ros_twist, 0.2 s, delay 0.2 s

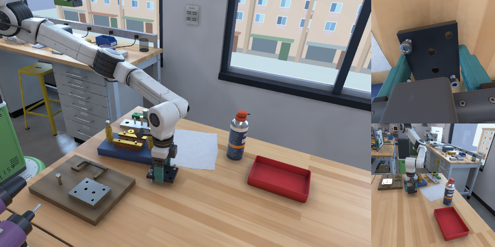R 956 -48 38, 0 0 -100, 16 -99 0, 72. Base. Camera 1285 -685 667, -31 80 -51, 92 39 4

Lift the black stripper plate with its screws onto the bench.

twist: {linear: {x: 0.001, y: -0.001, z: -0.051}, angular: {x: -0.02, y: 0.05, z: -0.04}}
gripper: {position: 0.088}
cmd_vel: {linear: {x: 0.000, y: 0.000}, angular: {z: 0.00}}
